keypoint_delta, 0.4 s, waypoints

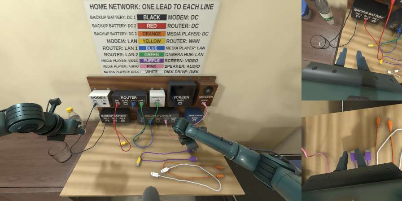R 237 541 343, 49 87 8, 16 0 -99, 25. L -318 369 299, 0 87 49, 100 0 1, 30. Base. Head 0 34. Camera 588, 0 56 83, 100 0 0

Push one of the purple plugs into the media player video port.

R483503498500499507502499492 L499500500502500500502501500 B499500500
